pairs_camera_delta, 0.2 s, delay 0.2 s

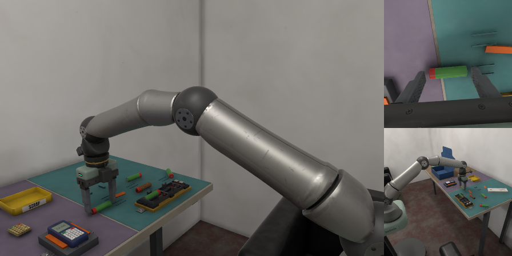R -273 222 843, 0 97 23, 59 -19 79, 76. Base. Camera 436, 0 -97 -23

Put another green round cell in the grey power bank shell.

position x=+0 y=+2 z=+0 grip=-40
